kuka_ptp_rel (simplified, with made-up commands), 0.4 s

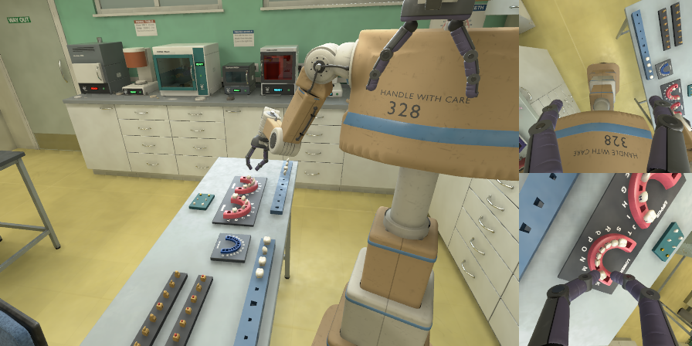R joints -2 23 140 84 18 -103 -115, -158 -629 101, 26 -22 -94, 73 -59 34, 14, tips 0 -16 146, 0 15 146. L joints 164 -18 -126 75 -21 81 -54, 281 -43 575, 0 0 -100, 0 -100 0, 126, tips 0 75 146, 0 -74 147. Torso joints 697. Base. Camera 839 -35 679, -77 -44 -46, -48 88 -3

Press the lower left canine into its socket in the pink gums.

R: PTP_REL {A1 -0.33, A2 0.20, A3 0.63, A4 -0.35, A5 -0.10, A6 -0.12, A7 -0.37}
R: GRIP(14.2)
L: PTP_REL {A1 0.59, A2 0.52, A3 0.65, A4 0.98, A5 -0.22, A6 -0.36, A7 0.28}
SET_base({forward -33.0, left 11.2, turn_left -6.65})
